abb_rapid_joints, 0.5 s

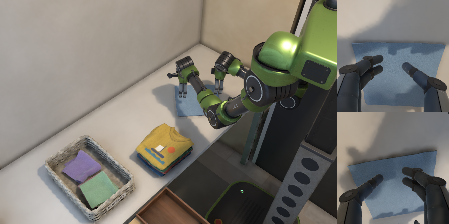R joints -9 -3 110 -30 -87 -123, 475 -205 891, -2 8 -100, -62 78 8, 36, tips 0 -27 146, 12 26 147, -12 26 147. L joints -26 25 73 16 -65 151, 603 -63 891, -2 5 -100, 61 -79 -5, 37, tips 0 27 146, 12 -27 147, -12 -26 147. Torso joints 687. Base. Camera -140 978 2050, 44 -54 -72, -77 -64 1
T_ROB_R: MoveAbsJ [-8.6,-2.6,110.1,-29.6,-86.9,-123.0], vmax, fine, tool0;
T_ROB_R: g_MoveTo 36.0;
T_ROB_R: Set_thumb [0.0,-27.1,146.0];
T_ROB_R: Set_index [11.5,26.0,146.9];
T_ROB_R: Set_middle [-11.5,26.0,146.9];
T_ROB_L: MoveAbsJ [-26.4,25.4,72.9,16.1,-64.6,151.3], vmax, fine, tool0;
T_ROB_L: g_MoveTo 36.6;
T_ROB_L: Set_thumb [0.0,27.3,145.7];
T_ROB_L: Set_index [11.5,-26.7,147.0];
T_ROB_L: Set_middle [-11.5,-26.2,146.9];
Set_torso [686.5];
Set_base [0.0,0.0,0.0];

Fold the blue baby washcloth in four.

T_ROB_R: MoveAbsJ [-10.3,-3.5,110.0,-30.8,-84.6,-125.7], vmax, fine, tool0;
T_ROB_R: g_MoveTo 36.1;
T_ROB_R: Set_thumb [0.0,-27.2,145.9];
T_ROB_R: Set_index [11.5,26.2,146.8];
T_ROB_R: Set_middle [-11.5,26.1,146.9];
T_ROB_L: MoveAbsJ [-26.3,26.6,69.5,14.3,-61.0,156.7], vmax, fine, tool0;
T_ROB_L: g_MoveTo 36.7;
T_ROB_L: Set_thumb [0.0,27.4,145.7];
T_ROB_L: Set_index [11.5,-26.0,146.9];
T_ROB_L: Set_middle [-11.5,-25.5,146.8];
Set_base [0.0,-0.1,0.0];
